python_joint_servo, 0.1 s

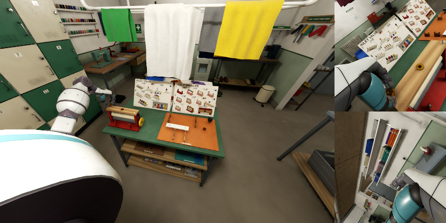R joints -28 20 50 136 53 -12 87, 395 -562 412, 91 39 15, 39 -92 4, 119, tips 21 -14 152, 30 130 154, 6 130 155. L joints 16 56 41 64 64 -80 -45, 461 927 195, -1 0 -100, -100 1 1, 23, tips 21 -38 152, 30 -81 154, 6 -81 154. Torso joints 540. Base. Head 37 39. Camera 132 52 750, 62 47 -63, 61 -79 0
right.servo_j([-0.497, 0.349, 0.867, 2.369, 0.918, -0.204, 1.517])
right.gripper.move(0.119)
right.move_thumb(0.021, -0.014, 0.152)
right.move_index(0.030, 0.130, 0.154)
right.move_middle(0.006, 0.130, 0.155)
left.servo_j([0.275, 0.978, 0.715, 1.112, 1.125, -1.394, -0.789])
left.gripper.move(0.023)
left.move_thumb(0.021, -0.038, 0.152)
left.move_index(0.030, -0.081, 0.154)
left.move_middle(0.006, -0.081, 0.154)
torso.move(0.540)
base.move(0.000, 0.000, 0.000)
head.move(0.653, 0.679)

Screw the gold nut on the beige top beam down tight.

right.servo_j([-0.496, 0.349, 0.867, 2.370, 0.918, -0.205, 1.518])
left.servo_j([0.203, 0.900, 0.766, 1.310, 0.849, -1.302, -0.292])
left.gripper.move(0.029)
left.move_thumb(0.021, -0.034, 0.153)
left.move_index(0.030, -0.083, 0.154)
left.move_middle(0.006, -0.085, 0.153)
head.move(0.651, 0.679)
